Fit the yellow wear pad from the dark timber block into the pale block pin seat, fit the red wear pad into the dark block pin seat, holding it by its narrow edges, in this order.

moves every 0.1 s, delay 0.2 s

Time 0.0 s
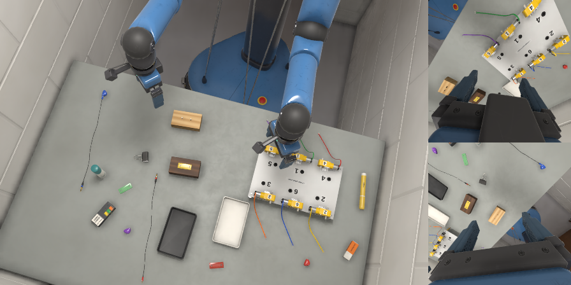C573 R452768368498600491446506584094e471738446 L546785330497600495534496406094e566748408

hold
B501501497
B502505488
R500500500 L500500500 B505511476
B508516464
B510519454
B512523444
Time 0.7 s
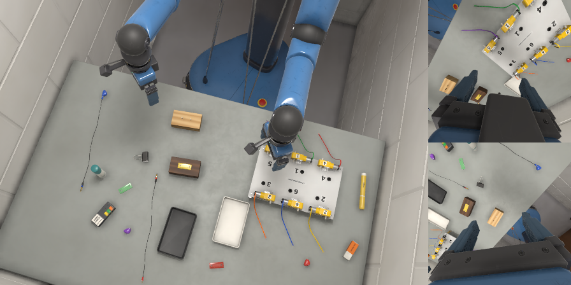C573 R447768371497600491452506587094e471738447 L538785327497600495527496404094e563748402

B514526437
B515528431
B516530427
B516531425
B516531425
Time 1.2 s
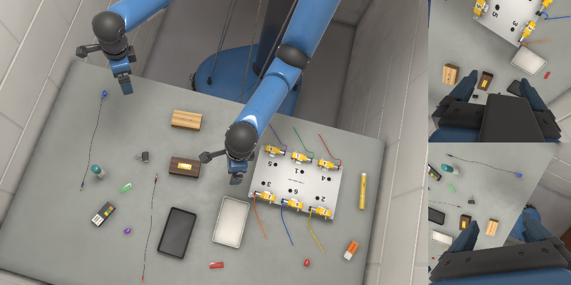C573 R429768382495600492475506597094e471738450 L506785317496600496502496400094e549748384

B516530427
B516528431
B514526437
B512523445
B509519454
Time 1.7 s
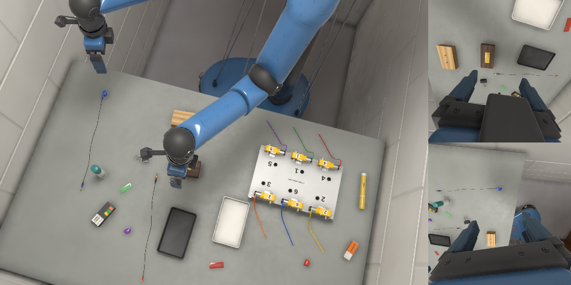C573 R413769399494600494502506600094e472738454 L469785315495600497475496403094e529748368

B507514464
B505510475
B502505488
hold
hold
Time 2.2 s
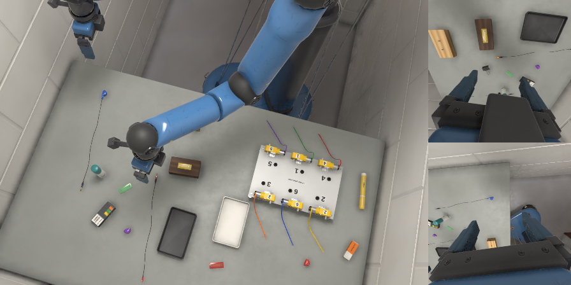C573 R407769409493600495514506599094e472738455 L453785318495600498464496407094e519748364

hold
hold
hold
L501501500500501500463
L505504502498505502500
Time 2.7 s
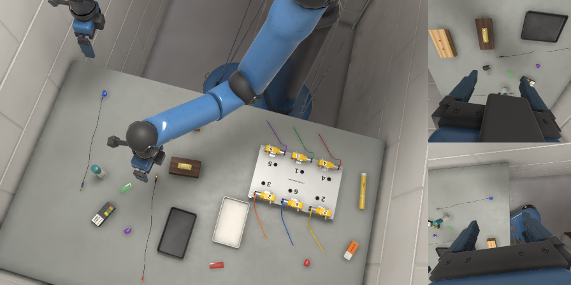C573 R408768409493600495514506599094e472738455 L453785319495600498464496407094e520748364

L511507504496511504500
L515510505494516505500
L517512505492519505500
L518514506489522504500
L518516506486525502500
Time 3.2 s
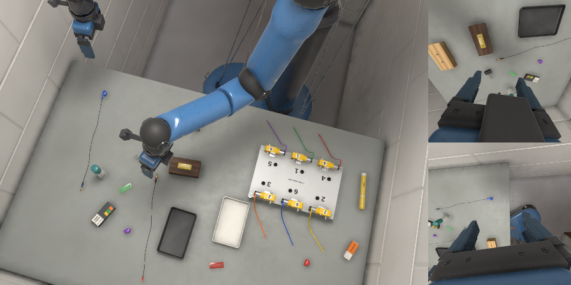C573 R408769409493600495514506599094e472738455 L459790320487599491444485419064e530752371

L517516506484525500500
L516516506483525498500
L514516506483524495500
L513516506482522493500
L512517506482521490500
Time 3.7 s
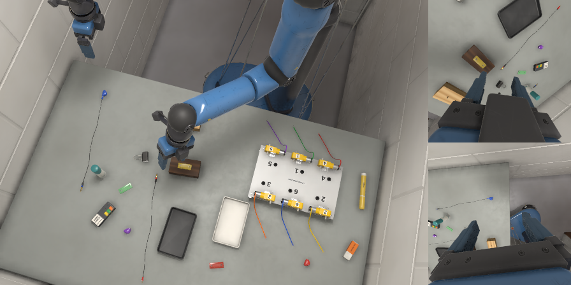C573 R408769409493600495514506599094e472738455 L469799324480593470413469461057e548755383

L511518506482520488500
L510518505484518487500
L508518504486515486500
L505516503489512487500
L504513503492509490500
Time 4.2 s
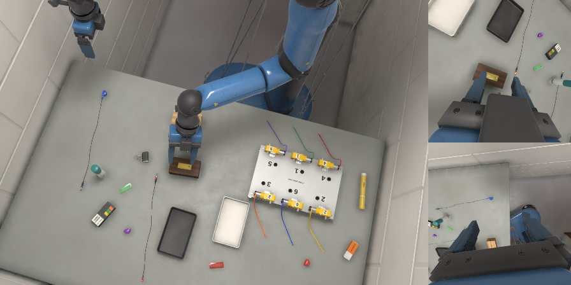C573 R408768409493600495514506599094e472738455 L474809327486584448401486504057e556754387

L502510502495505493500
L502507501497503495500
hold
hold
hold
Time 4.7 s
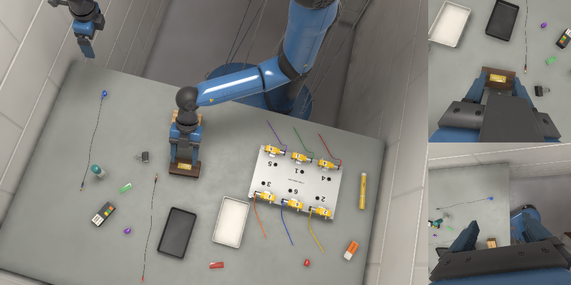C573 R408769409493600495514506599094e472738455 L475814328491581442401500515057e556754386

hold
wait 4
L500504498
L499508495
L499510493
L499511493
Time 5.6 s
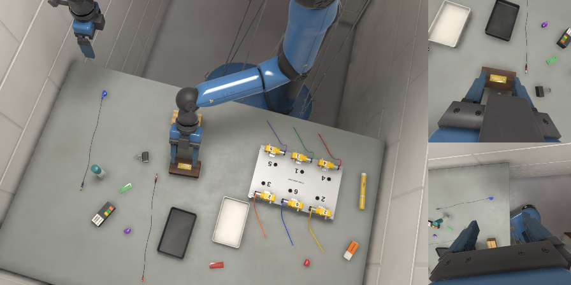C573 R408768409493600495514506599094e472738455 L475816327491581442401500515057e555754386

L499511495
L499510497
L500508498
L500506499
L500504500
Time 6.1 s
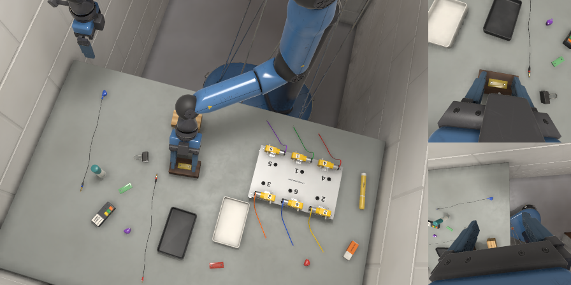C573 R408769409493600495514506599094e472738455 L475821324491581442401500515057e553755385

L500503500
hold
hold
L501500501500500500483
hold
L500499500
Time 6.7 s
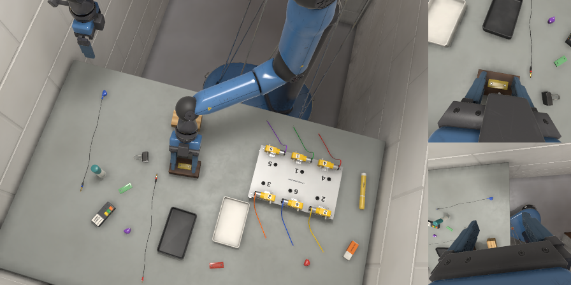C573 R408769409493600495514506599094e472738455 L475823324491581442401500515057e552755385

hold
hold
L500500500
hold
L500500500500500500494
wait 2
L500498500
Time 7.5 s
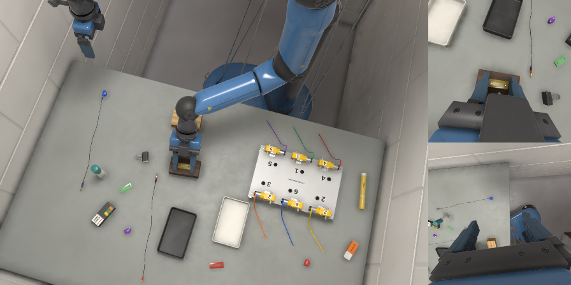C573 R408768409493600495514506599094e472738455 L475823324491581442401500515044e552755385

L500496500
L500493500
L501491501
L501486503
L500483507
L500483519
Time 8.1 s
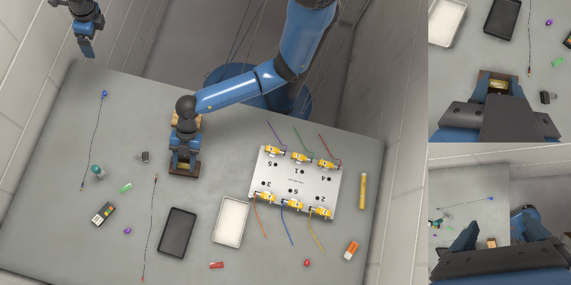C573 R408769409493600495514506599094e472738455 L475819324491581442401500515044e554755385

L501486533
L501492547
L501497555
L501501555
L501505551
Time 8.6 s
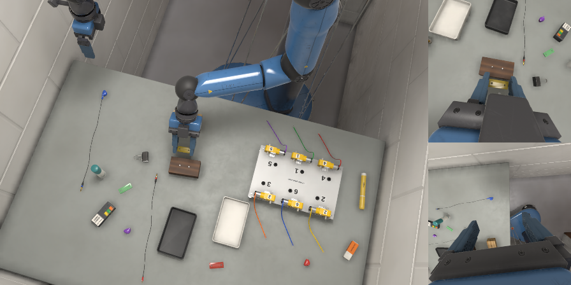C573 R408769409493600495514506599094e472738455 L475812342491580441401500515044e559754384

L500509541501501500500
L500512531
L501512519
L501509510
L500505504
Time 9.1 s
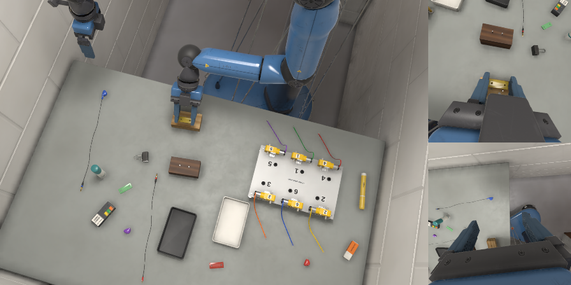C573 R408769409493600495514506599094e472738455 L475816364490581441401500516044e557754381

hold
hold
hold
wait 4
L500501500
L500502500
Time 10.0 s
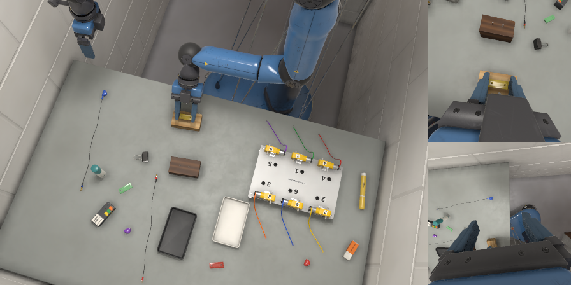C573 R408769409493600495514506599094e472738455 L475818366491581442401500516044e556754381

L500502500
L500503500
L500503500
L500503500
L500503500
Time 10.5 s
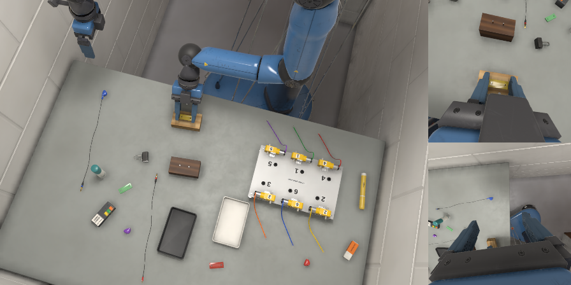C573 R408769409493600495514506599094e472738455 L475820366491581442401500516044e556754381

L501502500
L501502500
L500503501
L500503501
L500503500
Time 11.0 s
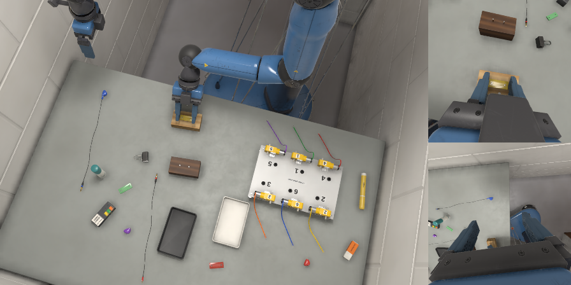C573 R408769409493600495514506599094e472738455 L475821366491581442401500516044e555754381

L500504500
L500504500
hold
hold
hold
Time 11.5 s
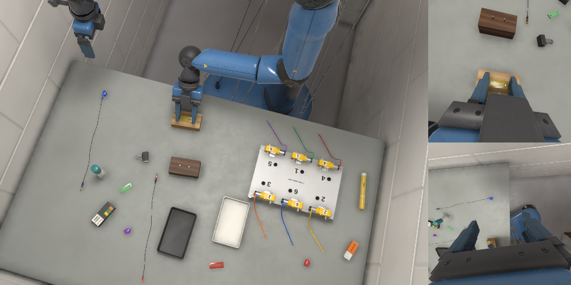C573 R408769409493600495514506599094e472738455 L475823366491581442401500516044e555754381

hold
L500500500500500500513
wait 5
L501498500
L501491498
L502485493
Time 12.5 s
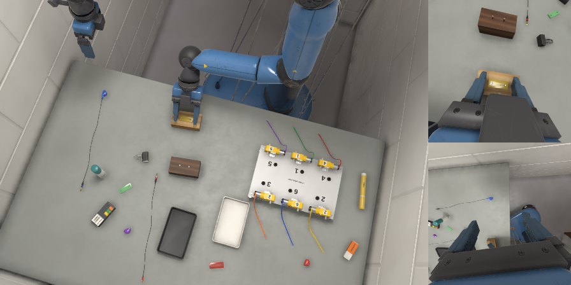C573 R408769409493600495514506599094e472738455 L475823366491581442401500516057e555754381

L505484481500499500500
L507487467500498500500
L510492455499497500500
L511495447499497500500
L513498443499497500500
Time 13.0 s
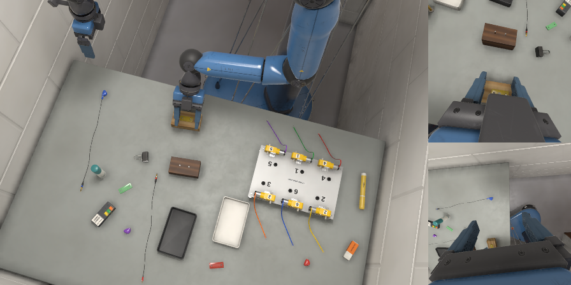C573 R408769409493600495514506599094e472738455 L477816355492581442401500514057e561754382

L513499442498497500500
L513499441498496500500
L513499440498496500500
L512499440498496500500
L513500441498496500500
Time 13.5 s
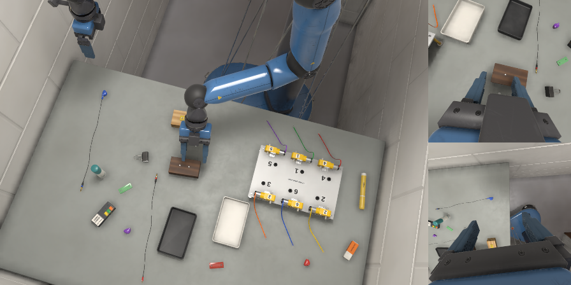C573 R408768409493600495514506599094e472738455 L485815323496580441400500507057e559754389

L513499441498496500500
L513499441499496500500
L513499440499496500500
L513500441498496500500
L512501441498496500500
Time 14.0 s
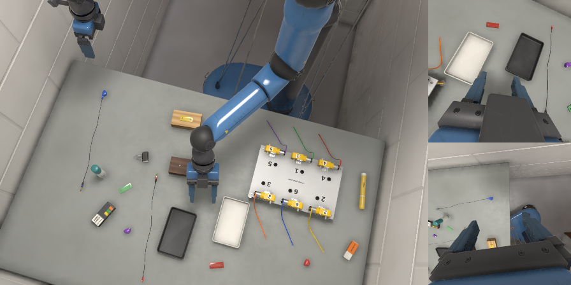C573 R408768409493600495514506599094e472738455 L493815291500579439400500500057e546755381

L512502442499497500500
L512507446499497500500
L510512452499497500500
L508515463
L505515474500499500500
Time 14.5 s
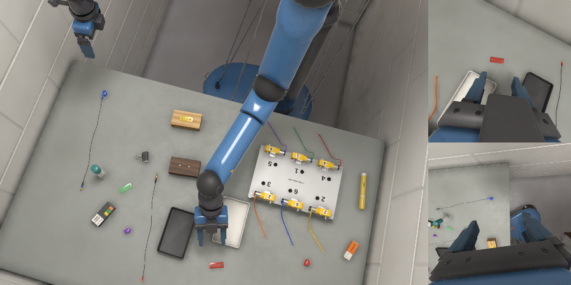C573 R408769409493600495514506599094e472738455 L500818259504578438400500493057e535751361

L503513484500499500500
L502508490
L501504496
hold
hold
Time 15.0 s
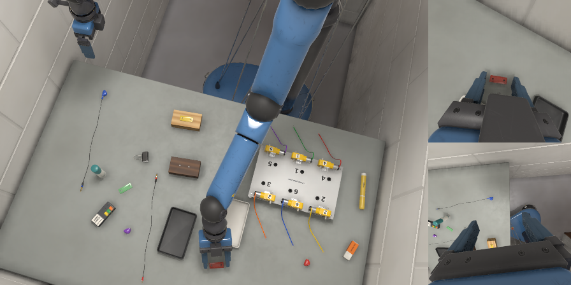C573 R408769409493600495514506599094e472738455 L503825248505578437400500491057e532748351

hold
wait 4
L501503497
L501506494
L500507493
L500508496
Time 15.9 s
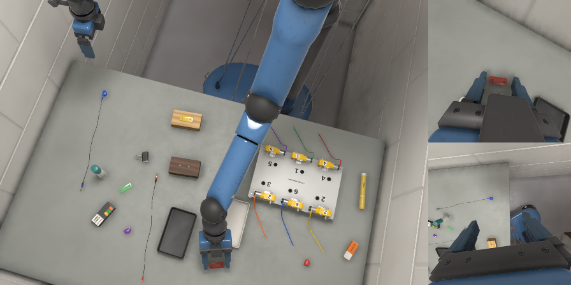C573 R408768409493600495514506599094e472738455 L503826247505578437400500491057e531747349

L500507498
L500506500
L500503500
L500502500
hold
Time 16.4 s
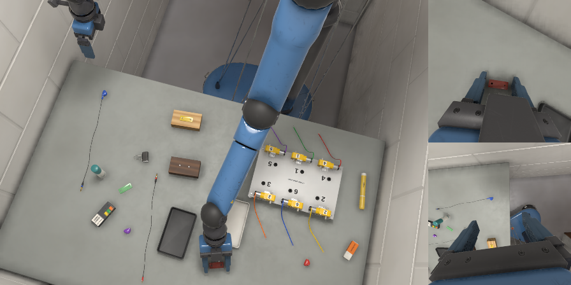C573 R408769409493600495514506599094e472738455 L503830246505578437400500491057e530745345

hold
L500500500500500500483
hold
hold
hold
hold
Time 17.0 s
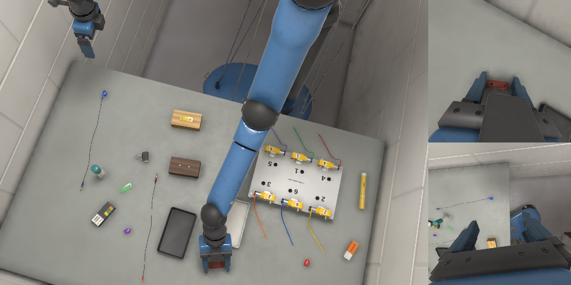C573 R408769409493600495514506599094e472738455 L503830245505578437400500491045e529744345

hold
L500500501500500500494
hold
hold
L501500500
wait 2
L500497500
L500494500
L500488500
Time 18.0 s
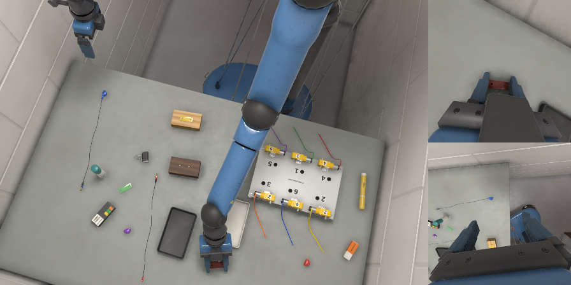C573 R408769409493600495514506599094e472738455 L503830246505578438400500491044e530745345

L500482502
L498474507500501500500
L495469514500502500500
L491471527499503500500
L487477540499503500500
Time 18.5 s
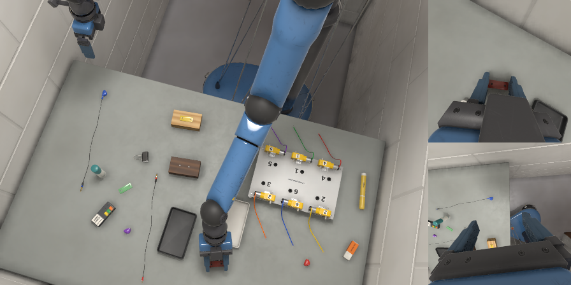C573 R408769409493600495514506599094e472738455 L502820248504578438400500493045e533749354

L483487549500504500500
L482495553500505500500
L482499554500505499500
L481501555500504500500
L481501555500504500500
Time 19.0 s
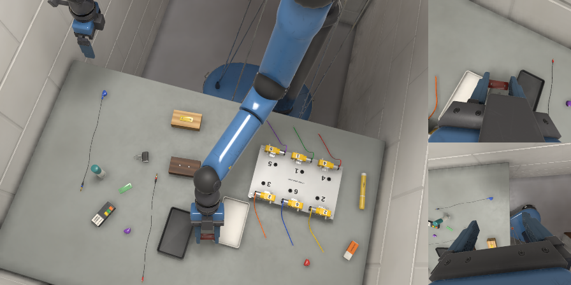C573 R408769409493600495514506599094e472738455 L494812272500578437400500500044e541754375

L481501555500505500500
L481502555500505500500
L482502554501505500500
L483504550501504500500
L485507544500503501500
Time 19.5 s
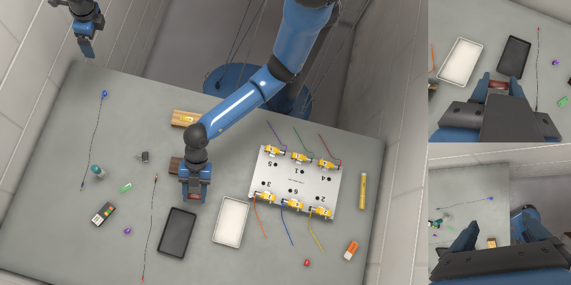C573 R408769409493600495514506599094e472738455 L482812303495577437400501509044e551755385

L488510535500503501500
L491512526
L494511517501501500500
L497508510
L498504505
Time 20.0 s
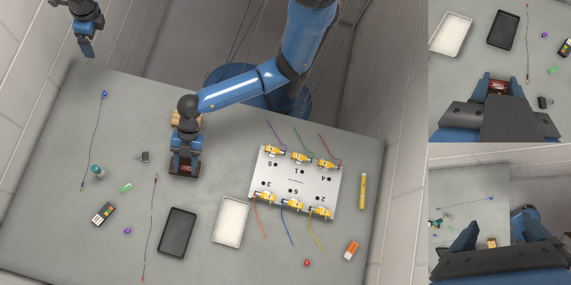C573 R408768409493600495514506599094e472738455 L476816322491577437401500514044e554755385

hold
L500500500
hold
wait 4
L500501500500501500500
L500502499
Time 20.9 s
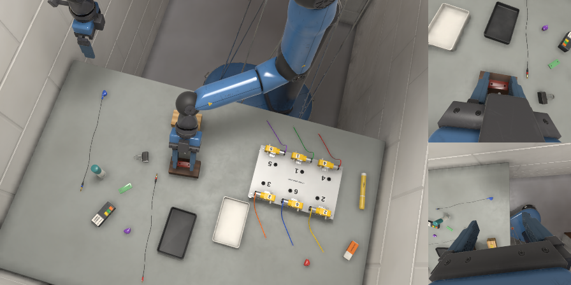C573 R408769409493600495514506599094e472738455 L475818324491578438401500514044e554755385

L500503499
L500503499
L500503499
L500503500
L500503500
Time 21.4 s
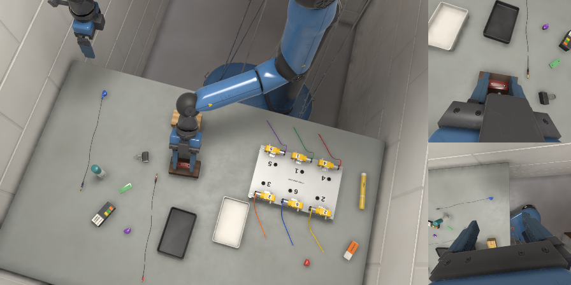C573 R408769409493600495514506599094e472738455 L475820324490578438401500515044e554755385

L500502500
L500502500
L500503500
L500503500
L500503500
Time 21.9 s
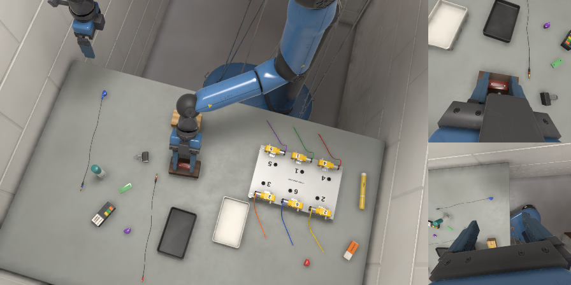C573 R408769409493600495514506599094e472738455 L475821324490578438401500515044e553755385

L500503501
L500503501
L500502500
hold
hold
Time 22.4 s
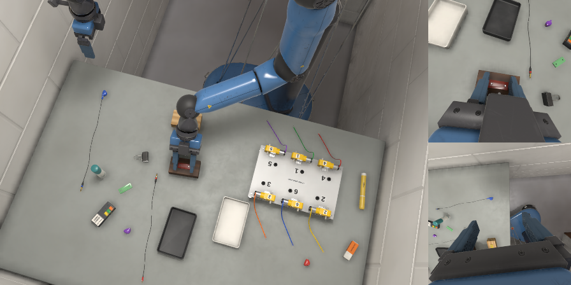C573 R408768409493600495514506599094e472738455 L475823324490578438401500515044e553755385

L501500500
L501500500500500500513
hold
L500499500
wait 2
L500500500
L500499500
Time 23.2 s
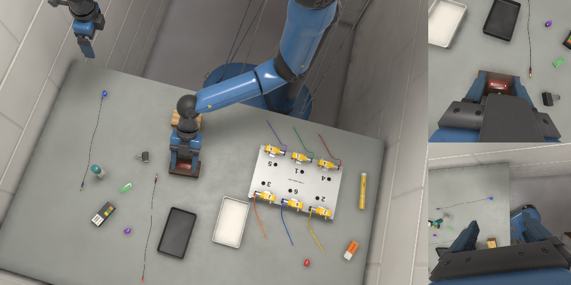C573 R408769409493600495514506599094e472738455 L475823324490578438401500515057e553755385

L500492500
L500484501
L501477504
L502471507
L503468513
L503468518
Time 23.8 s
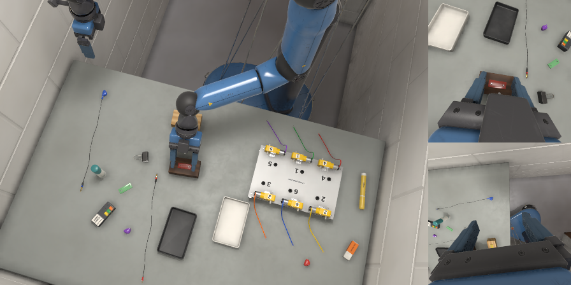C573 R408769409493600495514506599094e472738455 L475815325490578438401500515057e556754386

L503471519
L503476516
L502483511
L502488508
L501494504
